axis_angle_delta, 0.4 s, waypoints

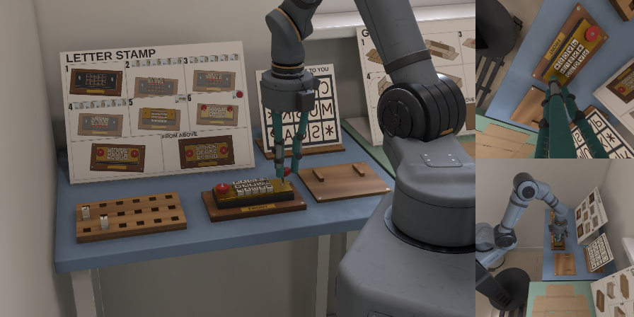R 422 -284 77, 2 1 -100, 87 49 2, 27. Base. Camera -56 813 658, 43 -80 -43, -89 -46 -2

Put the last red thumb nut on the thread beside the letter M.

position: -0.4 0.0 -0.2; rotation: -0.31 0.47 -0.83 0.6; gripper: 2.0
base: 0.0 0.0 -0.1
